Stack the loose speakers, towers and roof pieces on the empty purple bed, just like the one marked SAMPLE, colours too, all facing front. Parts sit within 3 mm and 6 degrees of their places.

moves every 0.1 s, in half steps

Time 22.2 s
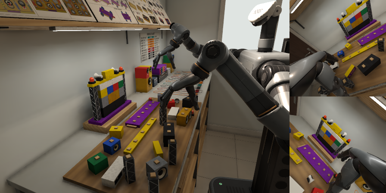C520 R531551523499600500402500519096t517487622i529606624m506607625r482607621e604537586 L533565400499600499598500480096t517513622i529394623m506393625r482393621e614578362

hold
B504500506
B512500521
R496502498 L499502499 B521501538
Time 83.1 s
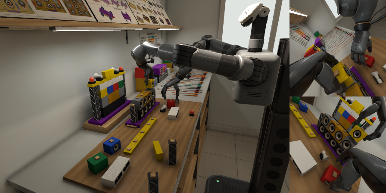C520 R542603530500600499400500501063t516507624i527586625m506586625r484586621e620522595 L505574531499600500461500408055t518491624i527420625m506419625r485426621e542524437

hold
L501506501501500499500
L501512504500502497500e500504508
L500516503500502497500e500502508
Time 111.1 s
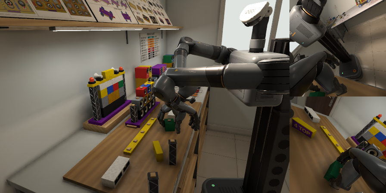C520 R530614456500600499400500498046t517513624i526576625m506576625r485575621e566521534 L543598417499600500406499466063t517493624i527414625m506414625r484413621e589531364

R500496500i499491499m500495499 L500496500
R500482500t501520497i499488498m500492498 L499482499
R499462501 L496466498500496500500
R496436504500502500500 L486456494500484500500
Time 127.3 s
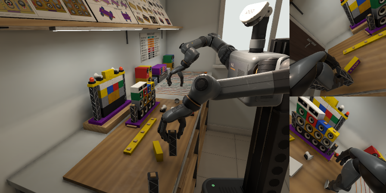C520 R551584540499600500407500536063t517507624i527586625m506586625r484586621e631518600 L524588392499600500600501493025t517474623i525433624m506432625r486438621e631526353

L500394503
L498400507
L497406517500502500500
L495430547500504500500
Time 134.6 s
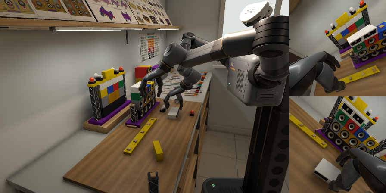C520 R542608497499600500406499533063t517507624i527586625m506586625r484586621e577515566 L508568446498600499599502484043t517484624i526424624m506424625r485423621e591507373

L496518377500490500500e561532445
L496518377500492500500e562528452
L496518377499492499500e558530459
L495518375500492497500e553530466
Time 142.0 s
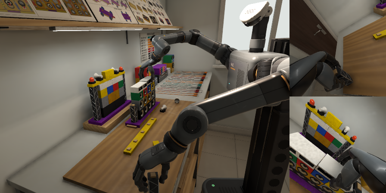C520 R502570523499600499407499537045t517514624i526575625m506575625r485575621e589511578 L504601351499600500600501506033t517478624i526428624m506429625r485429621e613524355

R501508501 Lt500496500i500504500m500505500r500504500
Lt500496500i500504500m500505500r500505500
Lt500501500i500504500m500500499r500505500
Lt500499499i500499500m500501499
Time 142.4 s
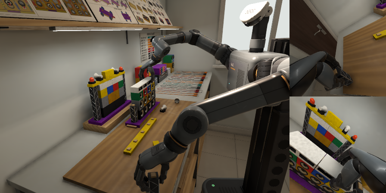C520 R502570523499600499407499537045t517514624i526575625m506575625r485575621e589511578 L504601351499600500600501506028t517476624i525432625m506433625r486435621e614524355

Lt501491498i500502499m500503499r500502500
Lt501483496i500506498m500505499
Rt500515498i500493499m500495499r500498500 L501498501t502480495i499510497m500506498
Rt500505500i500497500m500498500r500499500 L500488508500502500500t501482495i499510498m500507498
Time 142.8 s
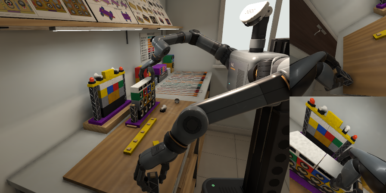C520 R502570523499600499407499537045t517514624i526575625m506575625r485575621e589511578 L504601351499600500600501506025t517474623i525432624m506432625r486437621e614524355

R500498500t500499500i500501500m500501500r500501500 L495476521
Rt500499500i500501500m500501500r500501500 L490472548499506499500
Rt500499500i500502500m500502500r500502500 L487472576499508499500
Rt500498500i500502500m500503500r500503500 L482468600500510500500
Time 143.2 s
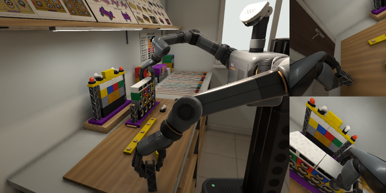C520 R502570523499600499407499537049t517512624i526577625m506577625r485576621e589511578 L502595361500600500600500502025t516473623i525432625m506432625r486437621e613523355

R501498501t500495500i501507500m500507500r499507500 L479466614500512500500
R501484501t500493500i501509500m500509500r499509500 L480464618500514500500
R504468507t500496500 L480466618500512500500e466482516
R515452522t500499500 L479466617500512500500t503484495m500508497e457480522
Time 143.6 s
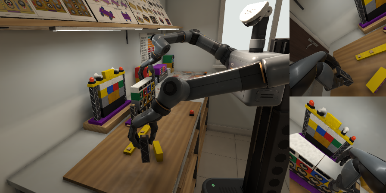C520 R503567524499600499407499537063t517506624i527586625m506585625r484585621e590510579 L498588386500600500600500492025t516473623i525432625m506432625r486437621e607521358

R527442540t500504500i500498500m500497500r500497500 L479462617501514501500e453480526
R544450566t500506500i500496500 L480464618500512500500
R557468589t500505500 L480462618500512500500
R565478601i500499500 L480464618500512500500
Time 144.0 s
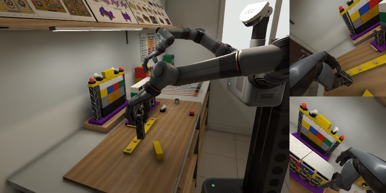C520 R512557537498600499407499537056t517511624i527583625m506583625r484582621e604510588 L493580412500600500599500483025t517473623i525432625m506432625r486437621e595516365

R565480601t500509499i500496499m500497499 L480464618501514501500
R560482592501498499500t500502500i500499500m500499500 L480466618501514501500e445476552
R553486579t500499500 L479466614500512500500e445474561
R539490559500500497500m500501500 L477464615500512500500e446480565
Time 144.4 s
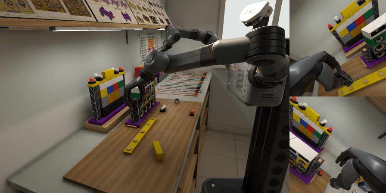C520 R525553558498600500407498536051t517514624i527581625m506581625r484582621e624515598 L488572439499600500596500473025t517473623i525432625m506432625r486437621e583512376

R524492540 L479466617501512501500e449486568
R509496519 L479466614501512501500e453486572
Rt500499500 L480468607501512501500
L483474590501510501500
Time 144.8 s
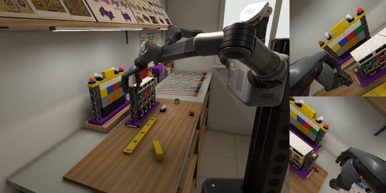C520 R528552563499600499407499537053t517512624i527582625m506582625r484582621e629516599 L484564464499600500593501464025t517473623i525432625m506432625r486437621e572509392

L488484569500508500500
L492504541
L498522518
L498524504
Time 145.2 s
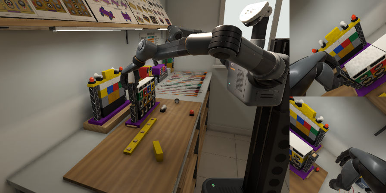C520 R528552563499600499407500537054t517512624i527582625m506582625r484582621e629516599 L482565475500600500592500461025t517473623i525432625m506432625r486437621e568510400

L499516499
L501508499
R501500501 L503504500
L500502500
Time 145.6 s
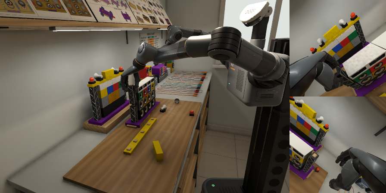C520 R528552563499600500407500537054t517512624i527582625m506582625r484582621e629516599 L482567474499600500592501461025t517473623i525432625m506432625r486437621e567511400

hold
hold
hold
L503500500501502501500
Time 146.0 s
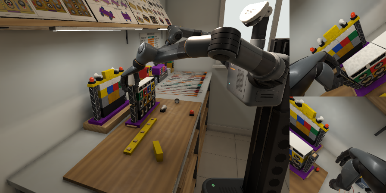C520 R528552563499600500407500537054t517512624i527582625m506582625r484582621e629516599 L482567474499600500592501461025t517473623i525432625m506432625r486437621e567511400

L507502502503504503500
L506504500
L504506499503502500500
L503510500t502484496i499510497m500508497
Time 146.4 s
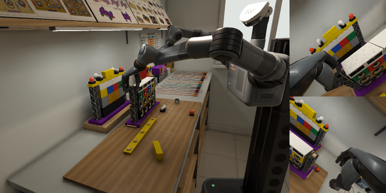C520 R528552563499600500407500537054t517512624i527582625m506582625r484582621e629516599 L483569475498600502591503459025t517473623i525432625m506432625r486437621e568512398

L500514500e500498503
L500514500
L501510501
L501510499
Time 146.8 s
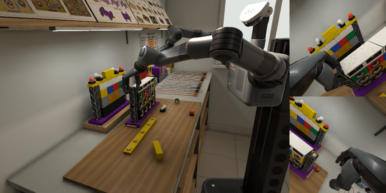C520 R528552563499600500407500537054t517512624i527582625m506582625r484582621e629516599 L483570475498600503591503459025t517474623i525433624m506433624r486437621e568512398

L499510499
hold
hold
L499506499
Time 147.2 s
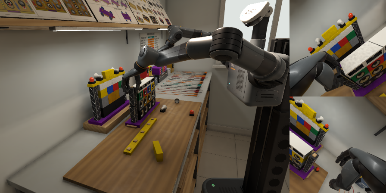C520 R528552563499600500407500537054t517512624i527582625m506582625r484582621e629516599 L483570475498600503591503459025t517474623i525433624m506433624r486437621e568512398

L500502497
L499496499
L500490500
L500488500
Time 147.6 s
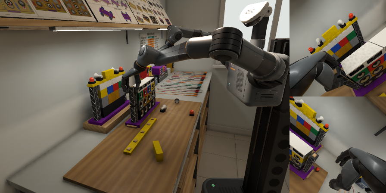C520 R528552563500600500407500537054t517512624i527582625m506582625r484582621e629516599 L482569475498600502591503459025t517474623i525433624m506433624r486437621e568511398

L500488500
hold
hold
hold
L500498500499500501500
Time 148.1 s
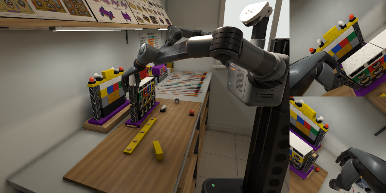C520 R528552563499600500407500537054t517512624i527582625m506582625r484582621e629516599 L482568475498600502591503459025t517474623i525433624m506433624r486437621e568511398

hold
L500502503
L500510503
L500514500
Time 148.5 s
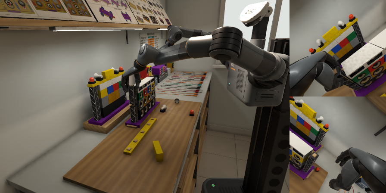C520 R528552563499600500407500537054t517512624i527582625m506582625r484582621e629516599 L482569475497600502591503459025t517474623i525433624m506433624r486437621e568511398

L500512497
L500506497
L500502500
hold
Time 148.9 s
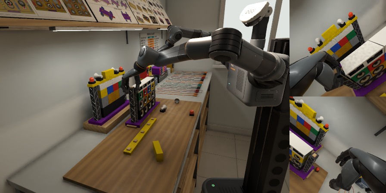C520 R528552563499600500407500537054t517512624i527582625m506582625r484582621e629516599 L482571475498600502591503459025t517474623i525433624m506433624r486437621e568512398

hold
L500498500t502487497i499506498m500506498
Lt501496499i500502499m500502499
Lt500501500i500499500m500499500r500499500
Lt500501500i500499500r500498500
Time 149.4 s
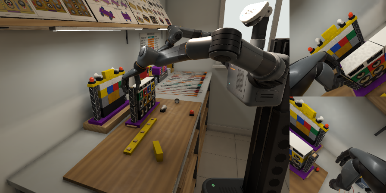C520 R528552563499600500407500537054t517512624i527582625m506582625r484582621e629516599 L482570475498600502591503459026t517475623i525432624m506433624r486437621e568512398

L500498500t500502500i500498500m500498500r500497500
L500496500t500502500i500498500m500497500r500497500
L503482500t500506500i501495500m500494500r499493500
L501464499t500506500i501494500m500494500r499489500
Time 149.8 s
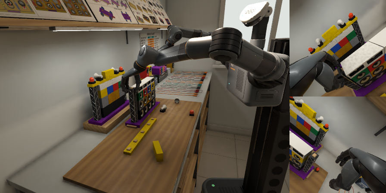C520 R528552563499600500407500537054t517512624i527582625m506582625r484582621e629516599 L482569475497600502591503459033t517478623i526429624m506429624r486433621e568511398

L503440492499500499500m500495500
L507426485t500502500e517472495
L515438466t500504500i500496500m500496500r500495500e525474479
L523470448499498499500
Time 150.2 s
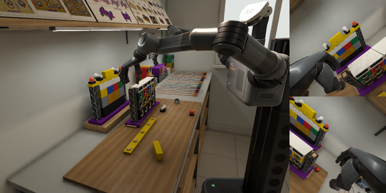C520 R528552563499600499407500537054t517512624i527582625m506582625r484582621e629516599 L484555471498600501591503459043t517483623i526424624m506423624r485423621e572507396

L530514430
L532550420499498499500
L530578424499498499500
L527592438499498499500e525522451
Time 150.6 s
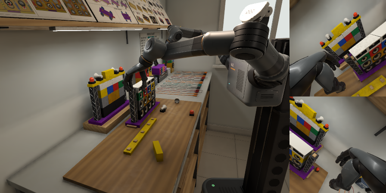C520 R528552563499600499407500537054t517512624i527582625m506582625r484582621e629516599 L490562457498600501592502460048t517486623i526421624m506421624r485421621e579510382

L521598455e515524466
L515598472e502530479
L507598485e492532488
L503594492e486532497
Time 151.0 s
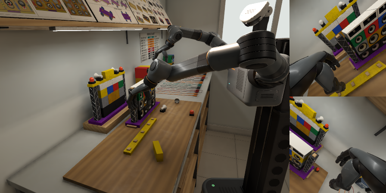C520 R528552563499600499407500537054t517512624i527582625m506582625r484582621e629516599 L494586448499600500592501461049t517486623i526421624m506421624r485420621e580516377

L502592496e482536501
L501586499e480538502
L501572501e484534501
L501554501e487526504
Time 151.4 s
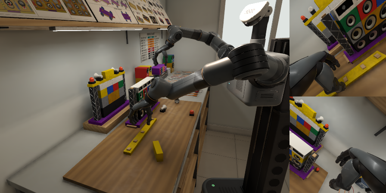C520 R528552563499600500407500537054t517512624i527582625m506582625r484582621e629516599 L494604447499600500592501461049t517486623i526421624m506421624r485420621e576524377

L500534500
L500516500
L501508499
L500504500
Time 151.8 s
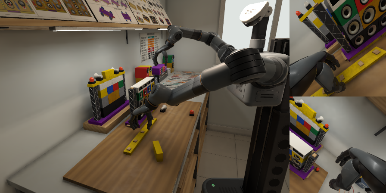C520 R528552563499600500407500537054t517512624i527582625m506582625r484582621e629516599 L494610447499600500592501461049t517486623i526421624m506421624r485420621e575526378

L500502500
hold
hold
L500508500500498500500
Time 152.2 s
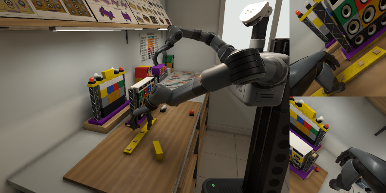C520 R528552563499600500407500537054t517512624i527582625m506582625r484582621e629516599 L494610447499600500592501461049t517486623i526421624m506421624r485420621e575526378

L501518501
L501526501
L500526500t500496500i500502500m500502500r500503500
L500524500503498500500t500494500i500505500m500504500r500505500
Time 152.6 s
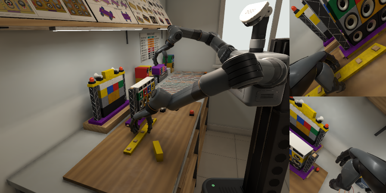C520 R528552563499600500407500537054t517512624i527582625m506582625r484582621e629516599 L494616448499600500592501462046t517484623i526422624m506422624r485422621e573530378

L500520500m500504500r500505500
L500510500500500500500t500496500m500504500r500505500
Lt500497500i500503500m500504500r500505500
L500500500t500497500i500503500m500504500r500505500
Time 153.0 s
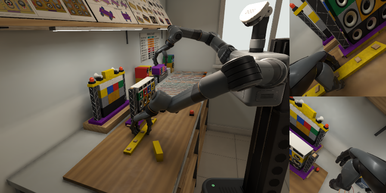C520 R528552563499600500407500537054t517512624i527582625m506582625r484582621e629516599 L494618448499600500593501462036t517480623i526427624m506427624r485428621e573531378

Lt500497500i500503500m500504500r500505500
Lt500501500i500503500m500504500r500501500
Li500503500m500504500
Lt500501500i500503501m500499500
Li500503501
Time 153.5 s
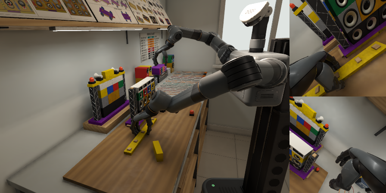C520 R528552563499600500407500537054t517512624i527582625m506582625r484582621e629516599 L494618448499600500593501462035t517481624i526430625m506430624r485430621e573531378

Lt500496500i500499500m500501500r500501500
Lt501489498i500503498m500504499r500502499
Lt501483497i499507498m500506499r500503499
L501498499t502481496i499509498m500506499r500503499
L500484500i499510498m500506498
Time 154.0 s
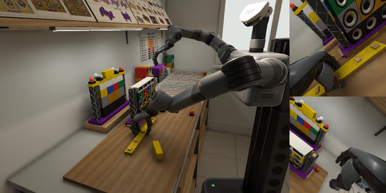C520 R528552563499600500407500537054t517512624i527582625m506582625r484582621e629516599 L494618447499600500593501462031t517478623i526431624m506430625r485430621e573531378

L500464500m500507498
L500436500t501482496
L499412499e518446499
L500400500
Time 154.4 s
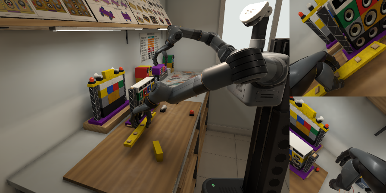C520 R528552563500600500407500537054t517512624i527582625m506582625r484582621e629516599 L494607447499600501593501462031t517478623i526431624m506431624r485431621e576524377

L501396501
L501394507
L498394513
L499398531e507460519
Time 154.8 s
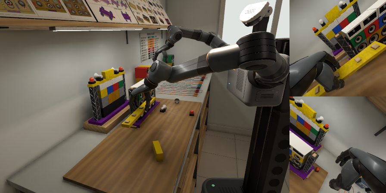C520 R528552563499600500407500537054t517512624i527582625m506582625r484582621e629516599 L494582449499600501593501462031t517478623i526431624m506431624r485431621e580515377

L500404552e495458532
L504416576e482464545
L505432595e473470559
L503448608e467476570
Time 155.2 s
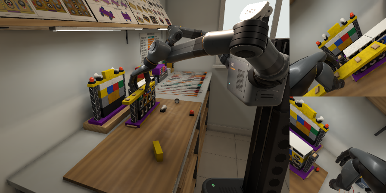C520 R528552563499600500407500537054t517512624i527582625m506582625r484582621e629516599 L495563464499600501593501462031t517478623i526431624m506431624r485431621e577507386

L504458615499502501500e465478580
L505462616e468480585
L505462616e474486588
L506466613e478490590
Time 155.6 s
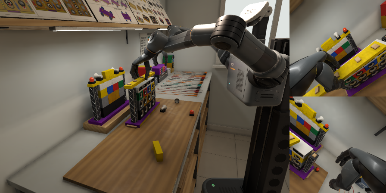C520 R528552563499600500407500537054t517512624i527582625m506582625r484582621e629516599 L496555487499600500592501461031t517478623i526431624m506431624r485431621e570503405

L504472603e484494587
L504492582e488500569
L503514558e490508548
L501530530e491512522
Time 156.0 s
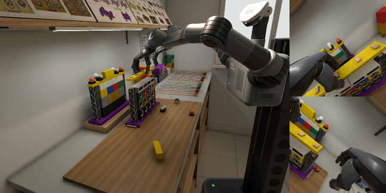C520 R528552563499600500407500537054t517512624i527582625m506582625r484582621e629516599 L497552508499600500592501461031t517478623i526431624m506431624r485431621e567503421

L501538510e494512506
L501530501e496508498
L501518499e497504497
hold
